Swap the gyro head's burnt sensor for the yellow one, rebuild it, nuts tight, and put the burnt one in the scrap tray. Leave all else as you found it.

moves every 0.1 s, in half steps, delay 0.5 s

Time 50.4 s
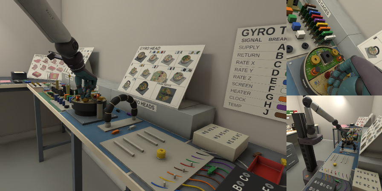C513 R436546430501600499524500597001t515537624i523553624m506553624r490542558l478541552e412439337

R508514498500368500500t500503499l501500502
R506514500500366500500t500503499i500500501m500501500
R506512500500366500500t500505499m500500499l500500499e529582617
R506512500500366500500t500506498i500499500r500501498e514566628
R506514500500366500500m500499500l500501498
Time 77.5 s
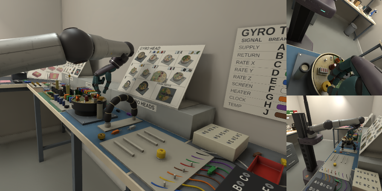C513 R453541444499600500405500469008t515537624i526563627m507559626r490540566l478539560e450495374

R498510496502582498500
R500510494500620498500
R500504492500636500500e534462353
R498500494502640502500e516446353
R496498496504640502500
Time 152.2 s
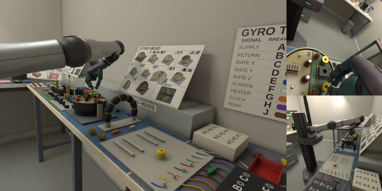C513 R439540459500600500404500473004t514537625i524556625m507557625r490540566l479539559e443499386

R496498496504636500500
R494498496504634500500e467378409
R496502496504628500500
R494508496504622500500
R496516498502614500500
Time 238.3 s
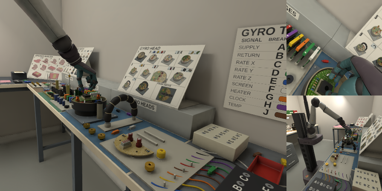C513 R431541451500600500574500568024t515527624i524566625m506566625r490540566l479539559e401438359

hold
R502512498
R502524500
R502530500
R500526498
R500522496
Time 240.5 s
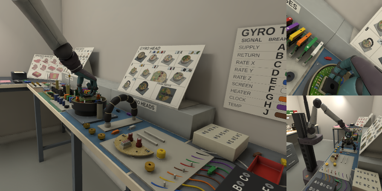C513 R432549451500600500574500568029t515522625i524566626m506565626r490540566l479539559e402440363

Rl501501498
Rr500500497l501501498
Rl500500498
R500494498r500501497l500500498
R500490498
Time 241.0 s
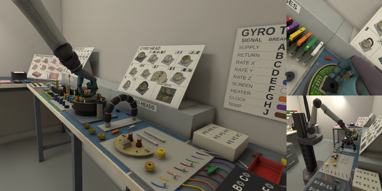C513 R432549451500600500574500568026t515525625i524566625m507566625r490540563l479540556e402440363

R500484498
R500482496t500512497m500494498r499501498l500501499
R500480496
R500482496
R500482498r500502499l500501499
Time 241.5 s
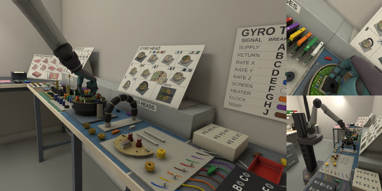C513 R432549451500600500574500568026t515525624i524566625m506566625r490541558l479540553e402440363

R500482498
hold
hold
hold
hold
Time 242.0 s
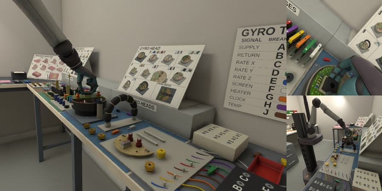C513 R432546451500600500574500568026t515525624i524566626m506566625r490542556l478541551e402439361

R508470492500504500500e499494482
R521444481500512500500e493488464
R553430454500528500500e485482454
R584440428500546500500e481484457
R605450411500558500500
R615456405500564500500
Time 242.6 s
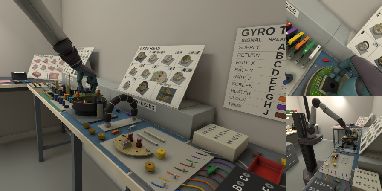C513 R432544451500600500574500568026t515525624i524566626m506566625r490543556l478542551e401439360

R617464403500566500500
R617472403500566500500
R617484401500566500500
R619490400500566498500
R619496398498566498500e540514509
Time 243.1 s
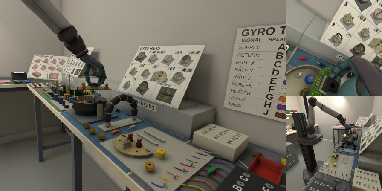C513 R447532439500600500590500544026t515525624i524566626m506566625r490543556l478542551e398436352

R619500400498566498500
R619504400500566500500
R617514403500566500500
R609540409500562500500t502511497i499494498
R600568417498556500500
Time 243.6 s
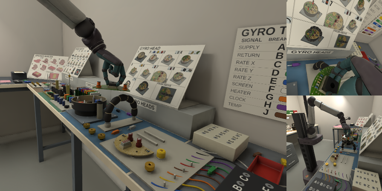C513 R473527418500600501600500495026t515525624i524566626m506566625r490543556l478542551e399436350

R590594425498548498500
R580606434500544498500e585564532
R560608446500534498500e577564526
R543604461500524498500
R521588479500512498500
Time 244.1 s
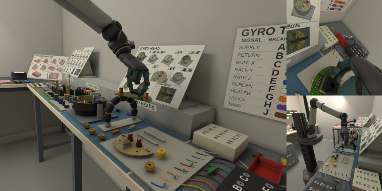C513 R498532397499600501586501449026t515525624i524566625m506566625r490543556l478542551e411441354

R508570492
R500546498
R498530500500500500500
hold
hold
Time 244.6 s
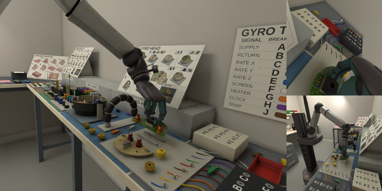C513 R513554385500600500569500427026t515525624i524566625m506566625r490543556l478542551e428454360

R498502498
hold
Rt500512498
hold
Rt500509498i499496499m500496498
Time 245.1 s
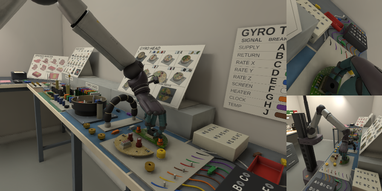C513 R514563384500600500568500427026t515525624i524566625m506566625r490543556l478542551e432459363

Rt500503500i500499500m500499500
Rt500499500i500501500m500501500
Rt500497500i500503500m500503501
Rt500496499i500505500m500505500
hold
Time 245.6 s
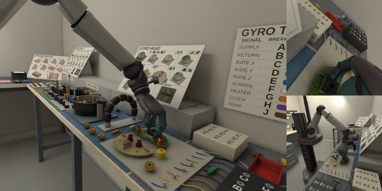C513 R514563384500600500568500427026t515524624i524565625m506565625r490543556l478542551e432459364

Rt500499500i500504500m500504500r500499502l500499501
Rm500503500r500498504l500498504
Ri500502500r500496505l501498506
Rr500499506l500499504
Rr500500504l500500502
Rr500501503l500500502
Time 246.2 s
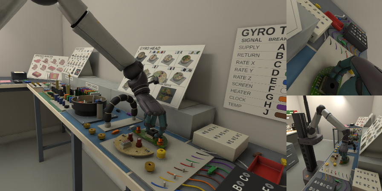C513 R514564384500600500568500427035t515520624i524570625m506570625r490543556l478542551e433459364

Rr500500502
Rr500500502
R498494500l501500501
R496466500r500500501
R490434506500494500500t500501500l501499501
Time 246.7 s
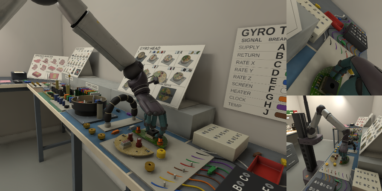C513 R514563384500600500568500427037t515520624i524573625m506573625r490541563l478540556e433459363

R465410525500462500500t500505500i500498500m500498500e447438464
R437400546500424500500t500501500i500501500m500501500e422418442
R414400565500396500500t500504500i500498500m500498500
R402402573500386500500t500498500i500499500m500499500
R398412577500382500500i500499500m500499500
R394424579500378500500t500498500
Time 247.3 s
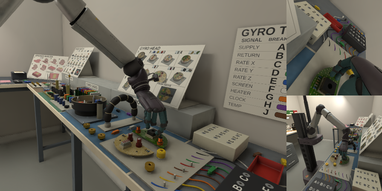C513 R513559385500600500568500427037t515521624i524573625m506573625r490541566l479540559e431457363

R394446579500376500500e456472419
R396470581500376502500e494492418
R396490581500376502500e539514413
R396498583502374502500
R396504581504374502500
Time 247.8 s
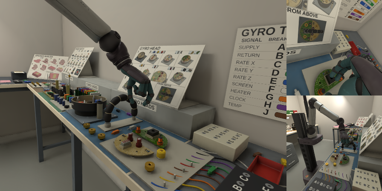C513 R496538398500600500599500489034t515522624i524571625m506571625r490541566l479539559e411440348

R396508581504374504500
R396516581504374504500
R394526581502374504500
R394534581502374504500
R396538579502378504500e622646578
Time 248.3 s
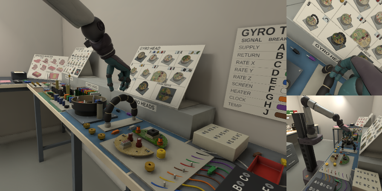C513 R473532416500600498568501573035t515522624i524571625m506572625r490541566l479539559e411438331

R414542567502398504500e591626589
R435544548500424502500
R463532525500458500500
R482516511500480500500
hold
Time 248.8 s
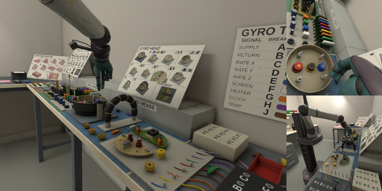C513 R451536434501600499480501598035t515522624i524571625m506572625r490541566l479539559e441461325

hold
hold
R498524498
R496546498
R496556498500502502500
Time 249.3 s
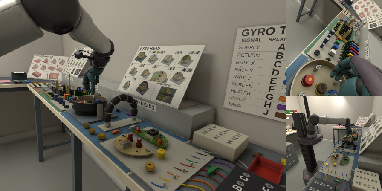C513 R438543444501600500433501574035t515522624i524571625m506572625r490541566l479539559e453479339

R496548500
R498538498
R498532498
R498520498
hold
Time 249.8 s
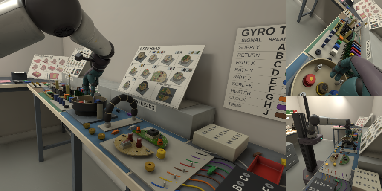C513 R438547444500600500432500574035t515522624i524571625m506572625r490541566l479539559e454481339

hold
Rt500505500i500496500m500496500
hold
Rt500505500i500496500m500496500
Rt500504500i500496500m500496500
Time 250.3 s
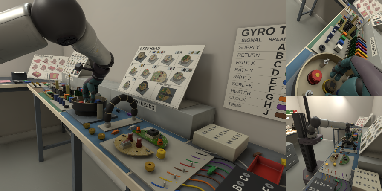C513 R437556444499600500433500574035t515522624i524571625m506572625r490541566l479539559e455485340

Rt500504500i500496500m500496500
Rt500501500i500495500m500496500
Rt500499500i500495500m500498500
Rt500502500i500499500m500499500
R500500498t501514497i499497499m500495498r500500499l500500499
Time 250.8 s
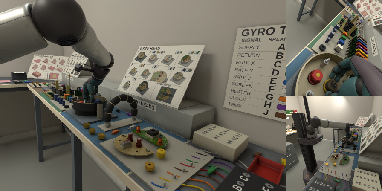C513 R437556444499600500433500574026t515526624i524568625m506568625r490541566l479539559e456485340

Rt502523493i499493497m500492496r500500497l500500497
Ri499491497m500491496l501500497
Ri498490497m499488496r500500497
Ri498490497r500500497l501501498
Rl500500498
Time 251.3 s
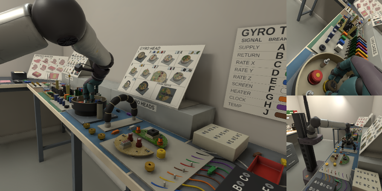C513 R437556444499600500433500574022t515527625i524563626m506564625r490541566l479539559e456485340

Rt502522492i498489496m500487494r500500497l500500498
Rt503525491i498487496m500486494l500500498
R500498500t503527489i498486495m500484493r500501497l500501498
R498488500t502524491i498488496m500488495l500501498
R498476500t503525491i498488496m500487495r500501498
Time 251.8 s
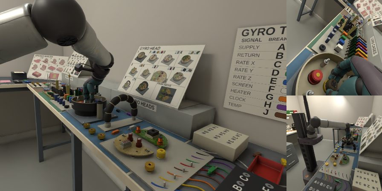C513 R437556444499600500433500574018t515531624i524563625m506565626r490540562l479539556e456485340

R498462498l500501499
R500452498r499501499
R504428494e490474488
R514410486500508500500e483464476
R545412461500530500500e474450441
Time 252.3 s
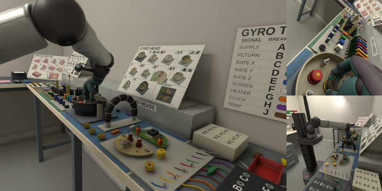C513 R438556444499600500433500574017t515531624i524563625m506564625r490541558l479540552e455485340

R578430432500554500500e463438407
R603448411500572500500e453434389
R611456403500578500500e443434394
R613462403500580500500t503526490i498487496m499486494r500501499l500501500e435436408
R615468403500576500500t503527489i498486495m499486493e434442424
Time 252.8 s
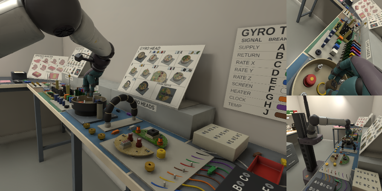C513 R438544444499600500434500575017t515531624i524563625m507564625r490542557l478541551e453479338

R615480401500558500500e452470437
R615492401498536498500e478502445
R615506401498516498500e505530450
R615518401
R613534403
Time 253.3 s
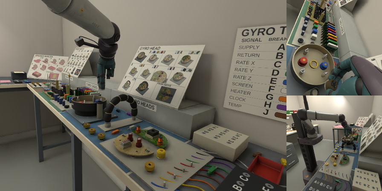C513 R459531426499600500477500597017t515531624i524563625m507564625r490542556l478541551e443465317

R611546405500500500500
R607552407
R607556407
R607556407e536576485
R607556407
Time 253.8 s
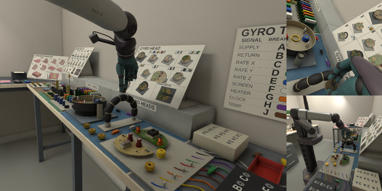C513 R484530405500600500505500600017t515531624i525562625m506564625r490543556l478542551e438466304

R607556407
R603558411
R586568425
R564576444
R535574467
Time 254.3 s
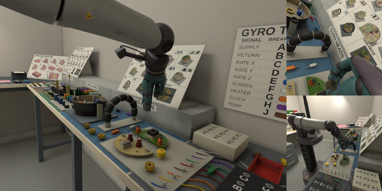C513 R509541384499600500505500600017t515531624i525562625m506564625r490543556l478542551e445480299

R514564486
R502544498
R498528500
R498514500
hold
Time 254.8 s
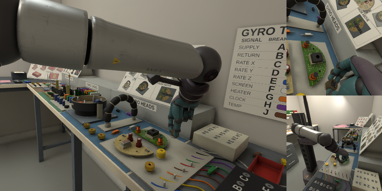C513 R530556366499600500505500600017t515531624i525562625m506564625r490543556l478542551e453496301

Rt504527489
hold
hold
Rt502514496i498493498m500493498
Rt499500500i500499500m500500501
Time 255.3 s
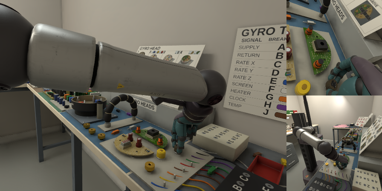C513 R532566364500600500505500600017t515531624i525562625m506563625r490543556l478542551e454502302

Rt500498500i500502500m500502500
Rt500497500i500504500m500504500
Rt500493500i500509500m500509500r500499502l500499501
R496498500t500492500i499509500m500509500r500497503l501498505
Rt500495500i499505500m500504500r500498506l500499503
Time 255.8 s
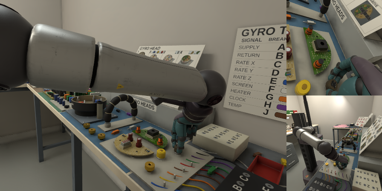C513 R532566364500600500505500600017t515530624i525562625m506563625r490543556l478542551e455502302

Rt500499500r500499504l501499505
Rr500500503l501499504
Rm500499500r500500502
Rr500500502l500499502
Rr500500502
